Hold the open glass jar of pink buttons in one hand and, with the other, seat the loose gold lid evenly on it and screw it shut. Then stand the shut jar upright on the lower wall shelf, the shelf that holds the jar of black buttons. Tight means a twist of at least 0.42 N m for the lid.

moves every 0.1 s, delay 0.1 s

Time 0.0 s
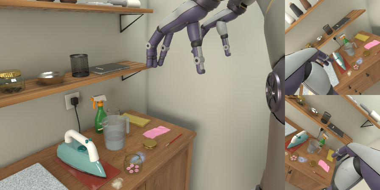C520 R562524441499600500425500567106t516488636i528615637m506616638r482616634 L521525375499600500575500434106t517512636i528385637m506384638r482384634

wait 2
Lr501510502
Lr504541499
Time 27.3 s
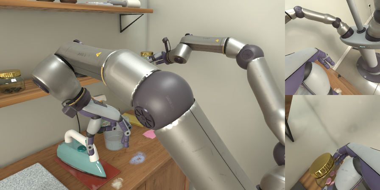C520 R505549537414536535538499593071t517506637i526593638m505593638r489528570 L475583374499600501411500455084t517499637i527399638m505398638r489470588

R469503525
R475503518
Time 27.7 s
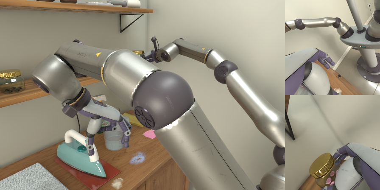C520 R493549549413535535537499593071t517506637i526593638m506593638r489528570 L475583374500600501411500455084t517499637i527399638m506398638r489470588

R494500503
R498500501
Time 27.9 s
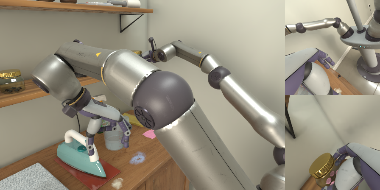C520 R490549550413535535537499593071t517506637i526593638m505593638r489528570 L475583374500600501411500455084t517499637i527399638m505398638r489470588

hold
hold
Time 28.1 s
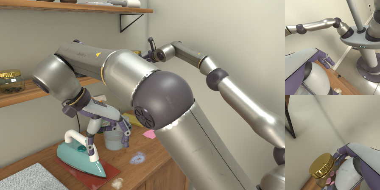C520 R490550551413535536538499593071t517506637i526593638m506593638r489528570 L475583374500600501411500455084t517499637i527399638m506398638r489470588

hold
R499502500
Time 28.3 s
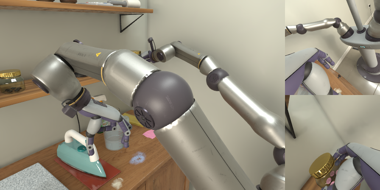C520 R489550551413535536538499593071t517506637i526593638m506593638r489528570 L475583374500600501411500455084t517499637i527399638m506398638r489470588

R499504500
R499505500499501501500
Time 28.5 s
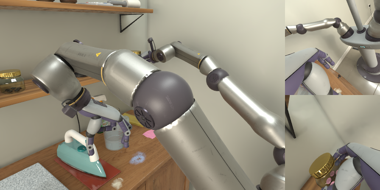C520 R489550551413535536538499593071t517506637i526593638m505593638r489528570 L475583374500600501411500455084t517499637i527399638m506398638r489470588

R499505500t501534496i499483498m500485498
R499505500
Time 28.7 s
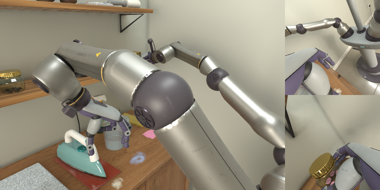C520 R489551551413534536538500592071t517506637i526593638m506593638r489528570 L475583374500600501411500455084t517499637i527399638m506398638r489470588

R500505500
R500500500
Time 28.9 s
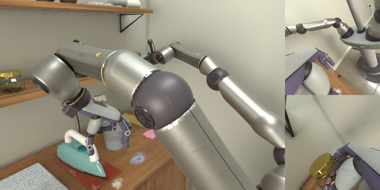C520 R489552551413534536538500592071t516506637i526593638m506594638r489528570 L475583374500600501411500455084t517499637i527399638m505398638r489470588

hold
hold
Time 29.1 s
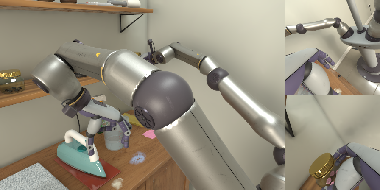C520 R489552551413534536538500592071t516506637i526593638m505594638r489528570 L475583374500600501411500455084t517499637i527399638m505398638r489470588

hold
R500500500
hold
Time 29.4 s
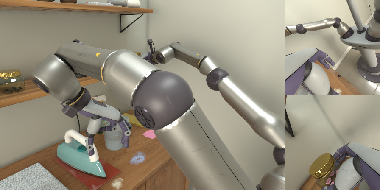C520 R489552551413534536538500592071t516506637i526594638m505594638r489528570 L475583374500600501411500455084t517499637i527399638m506398638r489470588

Rt501522498i499489499m500490498
Rt500505500i500497500m500498500
R500499500t500499500i500501500m500501500
Rt500499500i500501500m500501500
Rt500499500i500502500m500502500
R500499499t500498500i500502500m500502500
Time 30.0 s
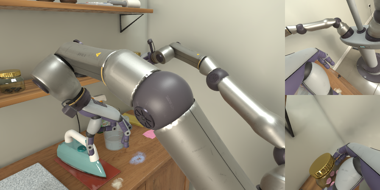C520 R489551551413534536538500592075t516504637i527595638m506596638r489528570 L475583374500600501411500455084t517499637i527399638m506398638r489470588

Rt501494500i501507500m500507500r500500505
R502499498t501490500i501511500m500511500r500501510
